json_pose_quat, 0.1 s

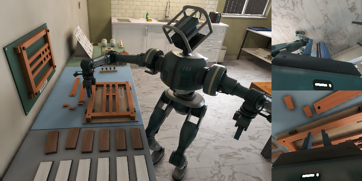R 432 -448 77, 0 1 -100, -78 -62 -1, 32. L 260 418 132, 0 0 -100, 100 -5 0, 28. Base. Camera 1062 399 712, -69 -51 -50, -62 79 5
{"right": {"position": [0.432, -0.448, 0.077], "rotation": [0.004, -0.900, 0.436, 0.002], "gripper": 0.032}, "left": {"position": [0.260, 0.418, 0.132], "rotation": [0.000, 0.726, 0.688, 0.002], "gripper": 0.028}, "base": [0.000, 0.000, 0.000]}

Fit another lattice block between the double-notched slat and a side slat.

{"right": {"position": [0.480, -0.463, 0.075], "rotation": [0.001, -0.892, 0.451, -0.002]}, "left": {"position": [0.260, 0.418, 0.131]}}
